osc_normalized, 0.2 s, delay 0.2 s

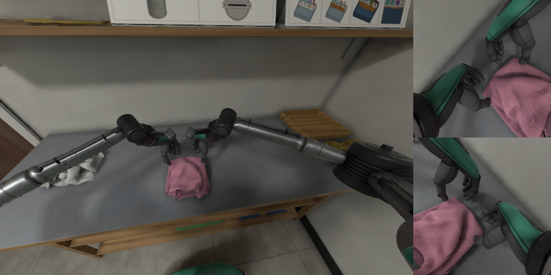R 513 -47 849, -18 10 -98, 92 37 -13, 45, tips 15 17 124, 21 77 125, 4 77 125, -12 78 121, -28 80 109. L 519 60 846, -18 -11 -98, -91 41 12, 45, tips 15 -17 124, 21 -77 125, 4 -77 125, -13 -78 121, -28 -80 109. Base. Head -9 34. Camera 151 -14 1282, 73 -12 -68, -15 -99 2

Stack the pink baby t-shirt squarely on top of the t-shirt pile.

[0.001, 0.002, -0.038, 0.000, 0.000, 0.000, 0.06, 0.000, 0.000, 0.000, 0.000, 0.000, 0.000, 0.000, 0.000, 0.000, 0.000, 0.000, 0.000, 0.000, 0.000, 0.000, 0.002, -0.003, -0.037, 0.000, 0.000, 0.000, 0.06, 0.000, 0.000, 0.000, 0.000, 0.000, 0.000, 0.000, 0.000, 0.000, 0.000, 0.000, 0.000, 0.000, 0.000, 0.000, 0.000, 0.000, 0.000, 0.000, 0.000]
